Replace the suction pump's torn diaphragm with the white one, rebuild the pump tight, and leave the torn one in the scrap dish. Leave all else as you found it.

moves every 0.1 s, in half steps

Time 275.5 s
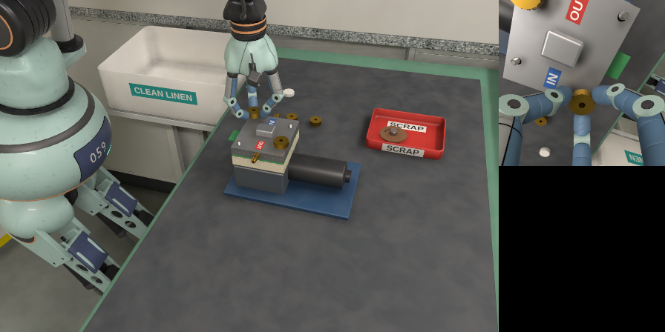C541 R494617426500600500411500546022t500481647i517510647m484510647e432495440

R500500500500588500500t500505497i492495496m508495496
R500500500500604500500t500512493i485492491m515491491
R500500500502608499500t500516492i479490488m520488488
R500500500502612499500i481490489
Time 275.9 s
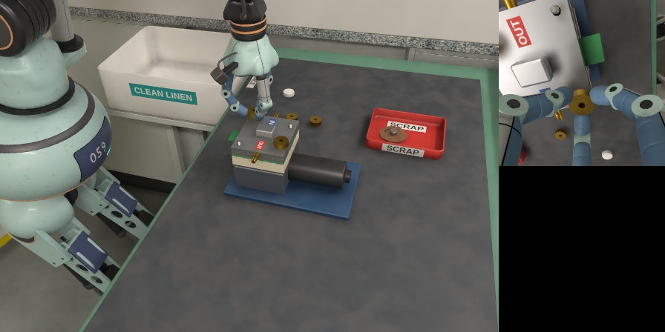C541 R494618426500600500456500590020t500482646i516508646m485509646e432495440

R500498500500610500500m518489489
R500498500501610502500
R500500500501608502500
R500500500500610500500
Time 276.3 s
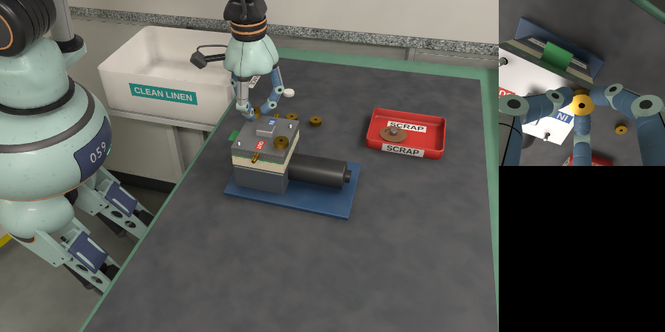C541 R494618426500600500546500589019t500482646i516508646m485509646e433495440

R500498500500612500500
R500498500502612499500
R500500500502612499500
R500498500500612500500
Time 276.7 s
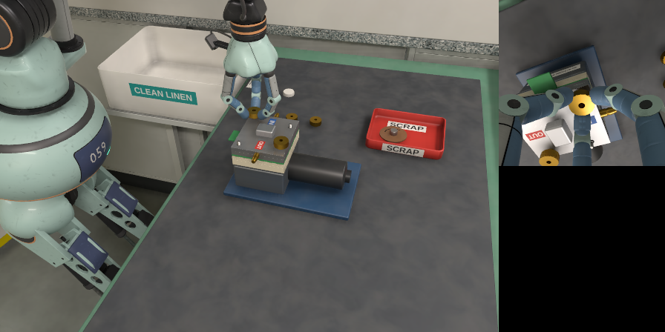C541 R494618426500600500597500526019t500482646i516508646m485509646e433495440

R500498500500610500500
R500500500500610500500
R500498500502612499500i481491490m518488489
R500498500502608499500
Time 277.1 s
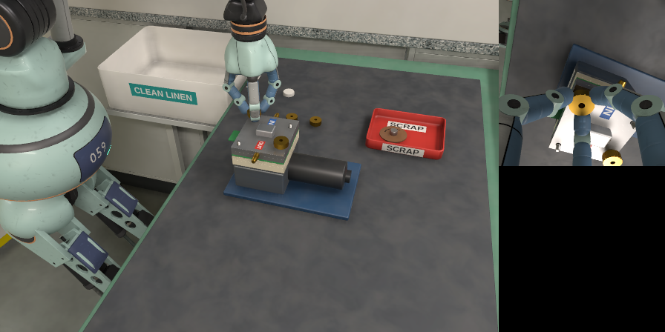C541 R494618426500600500583500445019t500482646i515508646m485509646e433495440

R500500500500608500500
R500500500500612500500
R500498500502612499500
R500498500502610499500
